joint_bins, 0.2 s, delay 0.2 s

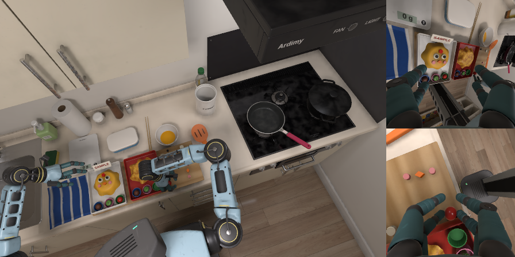R joints 96 19 -107 106 96 -93 -74, 363 -80 942, -11 -32 -94, -94 35 0, 18, tips 18 -17 131, 19 17 131, -19 19 131, -19 -19 131. L joints 86 73 -70 94 -63 88 -55, 482 298 1110, 9 -52 -85, 15 -83 53, 86, tips 19 51 131, 19 -51 131, -19 -51 131, -19 51 131. Torso joints 725. Base. Camera 60 -159 2061, 44 -9 -89, -30 -95 -5

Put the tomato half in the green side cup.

129 128 129 128 129 127 128 41 128 128 128 128 128 128 128 127 128 128 129 128 128 128 128 128 128 128 128 197 128 128 128 128 128 128 128 128 128 128 128 128 128 128 128 128
